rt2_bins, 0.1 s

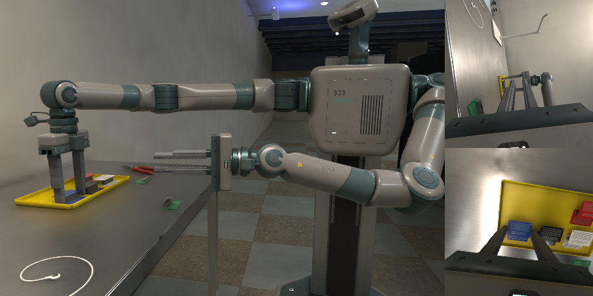R 589 -734 19, -1 1 -100, -100 -8 1, 67. L 593 -468 123, 33 -95 0, 0 0 100, 19. Camera 1214 -126 274, -94 -29 -17, -29 96 0

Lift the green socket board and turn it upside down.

0 126 129 136 128 128 128 122 112 128 129 128 128 122 216
